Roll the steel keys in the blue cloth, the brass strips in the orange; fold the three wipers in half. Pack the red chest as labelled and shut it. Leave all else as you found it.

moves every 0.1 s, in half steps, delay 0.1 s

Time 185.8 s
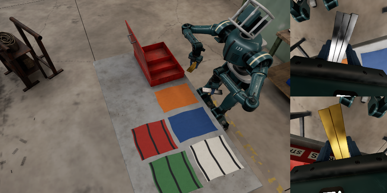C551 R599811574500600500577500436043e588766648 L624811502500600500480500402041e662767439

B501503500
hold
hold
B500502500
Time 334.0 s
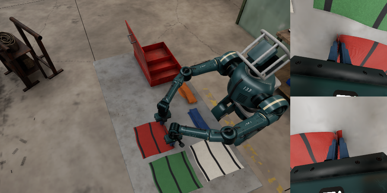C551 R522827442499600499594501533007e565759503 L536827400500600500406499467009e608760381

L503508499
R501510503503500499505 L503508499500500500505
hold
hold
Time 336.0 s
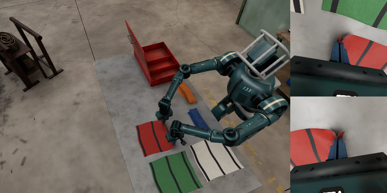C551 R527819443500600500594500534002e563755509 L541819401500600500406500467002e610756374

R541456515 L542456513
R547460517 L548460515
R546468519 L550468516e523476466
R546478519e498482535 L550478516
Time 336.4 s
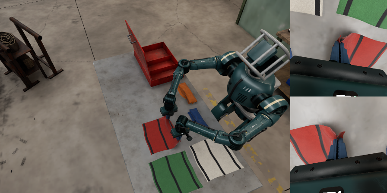C551 R535811446499600500594501534002e562751518 L549811404500600500406500467002e615751367

R546486519501502498500 L550486516
R548490519 L550490516
R551492518 L552492516
R551492518 L553494517
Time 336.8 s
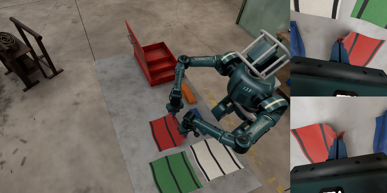C551 R547808451500600500594500533002e563749525 L561808408500600500406499467002e619749361

R552494521 L555494518
R554494521 L557494518501500498500
R556494520e503490527 L559494519
R558496521 L561496520
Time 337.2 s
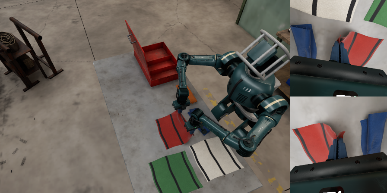C551 R557807454500600500594501533002e563748530 L572806412500600500406500467002e623749357

R560496522 L563498520
R561498524 L563498520
R560498522 L561498520e512490490
R538500513 L540500512e506490496
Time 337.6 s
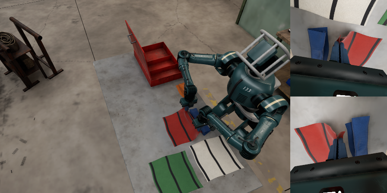C551 R570806459499600500594501533002e564748535 L585806417499600500406499467002e627748354

R513500507 Le500500500
hold
hold
hold
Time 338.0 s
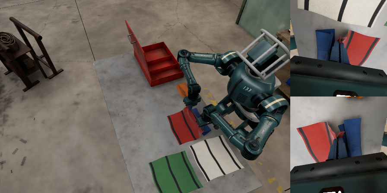C551 R573806460500600500594500533002e564747535 L588806418500600500406500467002e627748354

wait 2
R498502499 L498500499
R487502495501500496500 L487500495501500498500
R475502493502500494500 L474502489502500494500
R467502490502500494500 L469504487503500492500
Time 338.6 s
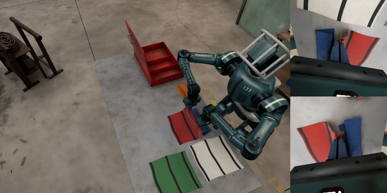C551 R571806459502600500594498533002e564747534 L586806417501600501406501467002e626748354

R465502490502500494500 L468502489500500494500
R467502490504500495500 L468502489500500494500
R467504490504500495500 L468504489502500494500
R468506489503500492500 L469508487503500492500
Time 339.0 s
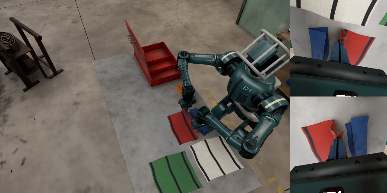C551 R564806457506600502594494533002e563748531 L579806415506600502406506467002e624749356

R468508489503500491500 L469510487501500490500
R467514490504500489500 L468514489502500488500
R467518490506500489500 L468518489504500489500
R468520489506500489500 L469522487504500489500
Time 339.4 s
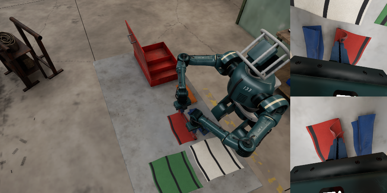C551 R557809454514599505593485533002e563751526 L571809412514599505407515467002e620752360

R468524489504500489500 L469524487502500488500
R467530490505500487500 L470528489503500486500
R467532490505498487500 L470534489505500487500
R471534492505500487500 L472536488505500487500
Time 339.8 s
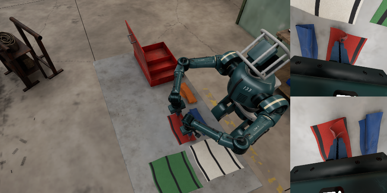C551 R550814452523597508592476532002e563755518 L565814410523597508409524467002e615756366

R477534494506500489500 L476536489502502488500
R482530496505500493500 L482530491501502492500
R486524497502500494500 L487526493502500494500
R490520499502500494500 L493520495501500496500
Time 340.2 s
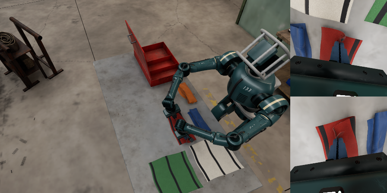C551 R545821450531595510589468531002e564759511 L560821408530595511411532469002e612760373

R494516500 L495516496499500496500
R497510501503500499500 L499510497
hold
L501502498
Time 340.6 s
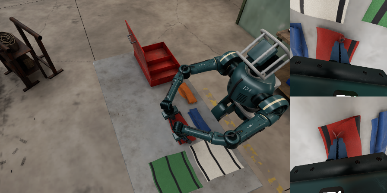C551 R545823450532594511589466531002e564760508 L560823408532594511411534469002e611761374

hold
hold
R501502503 L500502500
R502504505 L499504502
R504504508
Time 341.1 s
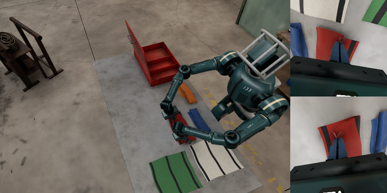C551 R545823450532594511589466531002e564760509 L560823408532594511411534469002e611761375

R504504508 L499504502
R504506508 L499504502
R506506508 L501506503
R506504508
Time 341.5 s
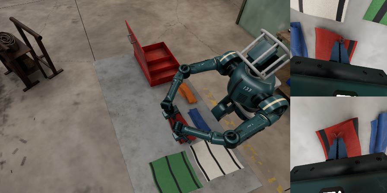C551 R546824452532594511589466531002e564761511 L560824409532594511411534469002e611761375

R504504508e497492508 L500504500
Re497494503 Le500494500
hold
hold
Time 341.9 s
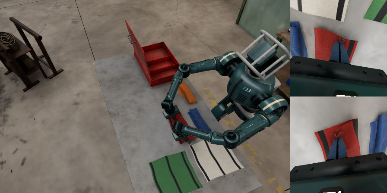C551 R547824452532594511589466531002e564760512 L559824409532594511411534469002e611761375

hold
R499502502500500500510 L501502498501500498510
R499502502500500500505 L501502498501500498505
R499500502502500501505 L500500500500500500504
L499500502
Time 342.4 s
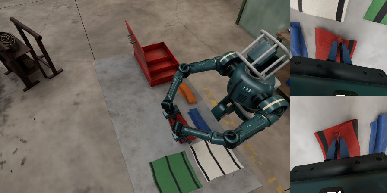C551 R547825452532594511589466531007e564760512 L559825409532594512411534469007e611761375

R498500499 L498500499
L498500499500500500497
hold
L499500502500500500495
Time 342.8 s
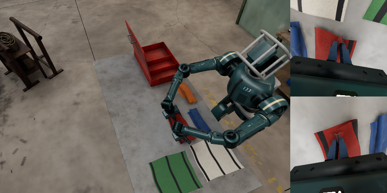C551 R546825452532594511589466531006e564760512 L559824408532594512411534469005e610761375

L500502500500500500506
L500502500
hold
hold
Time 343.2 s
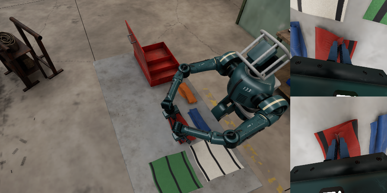C551 R546825452532594511589466531009e564760512 L559825409532594512411534469009e610761376

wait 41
R498500499 L498500499
R496500499499500502500 L496500499499500502500
R494500498499498504500 L494500498499502504500
R492500497499500504500 L492500497499500504500
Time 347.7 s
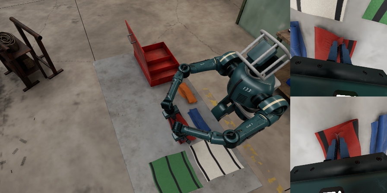C551 R545825452530595511589468532009e564760512 L558825408531595511411533469009e610761376

R491502497499500504500 L491502497497500503500
R489502496 L489502496499500504500
R487502495499500504500 L487502495499500504500
R487502495 L487502495499500504500
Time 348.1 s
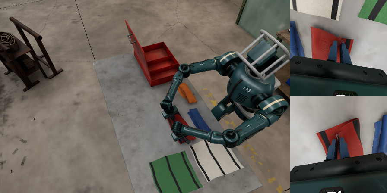C551 R543825451528595510590470532009e564760511 L556825407528595510410530468009e610761377

R492500497499500502500 L492502497
hold
R500500500 L500500500
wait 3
R500498500499500502510 L500498500499500502510
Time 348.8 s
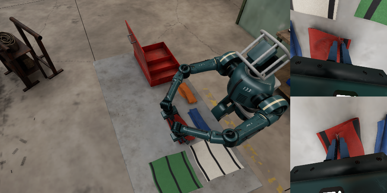C551 R542825451527596510590471532009e564760510 L555825407527596510410529468009e609761377

R500496500499500504521 L500496500499500504521
R500492500499500504500 L500492500499500504500
R503490499498500506515 L500490500498500506514
R503488499496500511500 L500488500496500511500
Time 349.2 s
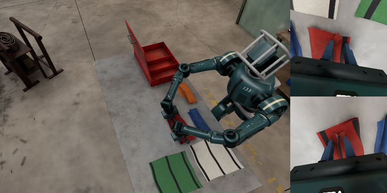C551 R543823451523597508591475532033e563759512 L555823407523597508408525468033e610759375

R500484500493500519504 L502484501493500519504
R500480500491500520500 L504480501493500521500
R502476501493500521503 L504476501493500521503
R502472501493500521500 L504472501493500521500
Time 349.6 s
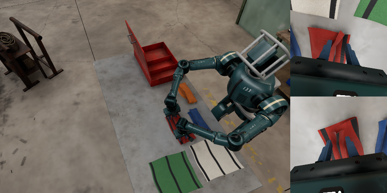C551 R543819451507600503594492533040e563755519 L556819408508600502406508467040e614756368

R502472501493500521500e498476529 L504472501495500520500e518474474
R502482501e500482517 L502482501498500512500
Re501494504 L502494501499500504500
R500502500500500500500 L500502500
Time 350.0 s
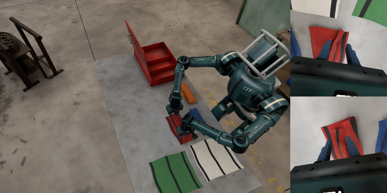C551 R543815451500600500594500533040e563752523 L556815408500600500406500467040e617752364

hold
L500500500
R502500501500500500490 L501500503500500500492
R510502501 L507502515499500502500
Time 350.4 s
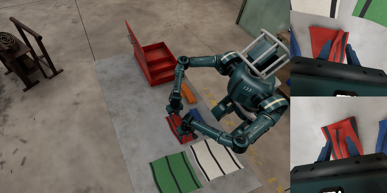C551 R543815451500600500594500533037e563752523 L556815408500600500406500467040e617752364

R520502503499500502483 L515504529
R525504502499500504500 L518504532499500502492
R525506502499500504489 L516506531499500504500
R520510503499500504500 L514508526499500504492
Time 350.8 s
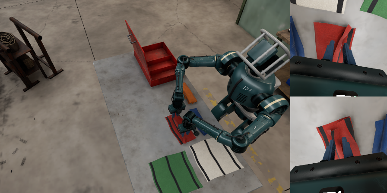C551 R549817452497600499594503533010e563752526 L560817415497600499406497467020e616752365

R518510502499500502488 L512510521
R512510502499500502500 L509510516499500502493
R508510501499500504500 L507512511499500504500
R506514500 L504514506499500502497
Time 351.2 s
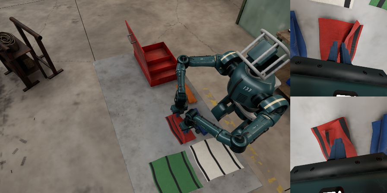C551 R551819452495600498594505533000e563753527 L562819418495600498406495467004e616753366

R504516501 L504516501
R502520501 L503518499500500500497
R502520501 L503520499
R500518500 L502520501
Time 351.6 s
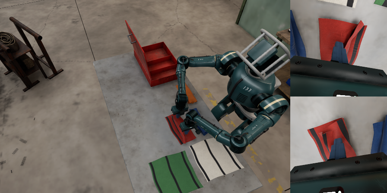C551 R552823452495600498594505533000e563755527 L563823418495600498406495467000e616756366

R500516500e499500497 L500516500
R500514500 L500512500
R500510500 L500508500e500500500
R500506500 L500508500e500494500
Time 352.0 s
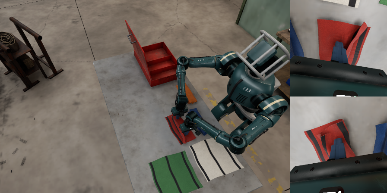C551 R552826452495600498594505533000e563756526 L563826418495600498406495467000e616757366

R500508500 L500508500e499500502
L500506500
R499506502 L500504500
hold
hold
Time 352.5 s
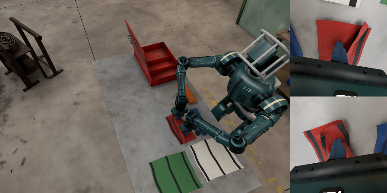C551 R552826452495600498594506533000e563756526 L563827418495600498406495467000e616757366

R498506499500500500510 L498504499500500500510
R494506498500500500512 L494504498500500500512
R492506499 L492504497
R494506500501500498512 L494504498500500500508
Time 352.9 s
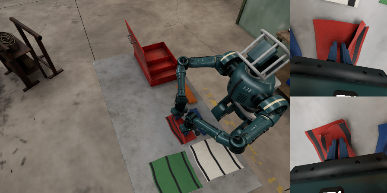C551 R550826452495600498594506533012e563756526 L562826418495600498406495467012e616757367

R496506501 L494504498
R496506499500500500506 L494504498500500500506
R492506497 L492504497
R494506498502500501506 L492504497500500500506
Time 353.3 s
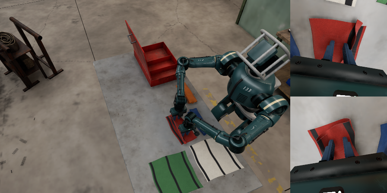C551 R549826451495600498594505533029e563756526 L560826417495600498406495467028e615757367

R494506498 L492504497
R494506498500498500506 L494504498500500500506
R492506499 L492504497
R494506500500500500506 L492504497500500500506
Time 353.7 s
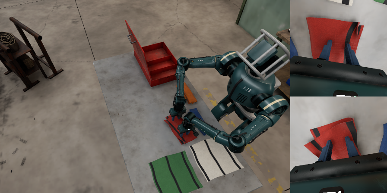C551 R548826451495600498594505534036e563756525 L559826417495600498406495467036e615758368

R492506497 L492504497
R494506498 L494504498
hold
hold
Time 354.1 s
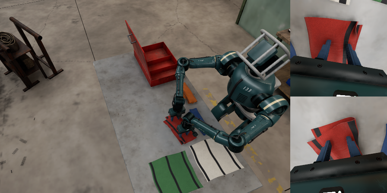C551 R547826450495600498594505533042e563756524 L558826417495600499406495467042e615758368

hold
L496504499500500500506
L492504497500500500511
L492504497
L494504498500500500507
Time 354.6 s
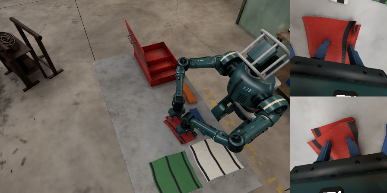C551 R547826450495600498594505533042e563756524 L557826416495600499406495467053e614758369

L494504498
L494506498501500498506
L492504497
L494504498500502500505
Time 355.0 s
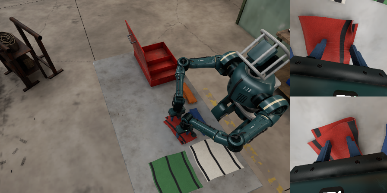C551 R547826450495600498594505533042e563756524 L555826416497600499406497467069e614758369

L492504497
L494504498498500499500
L496504499
hold
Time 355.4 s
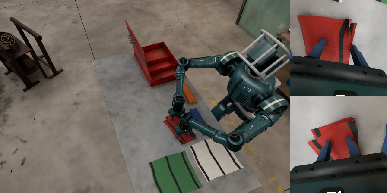C551 R547826450495600498594505533042e563756524 L554826416497600499406497467070e613758370

hold
R497496501501500498500 L498494499500500500500
R498486499502500494500 L500484500501500498500
R500478500502500494500 L502476501501500496500
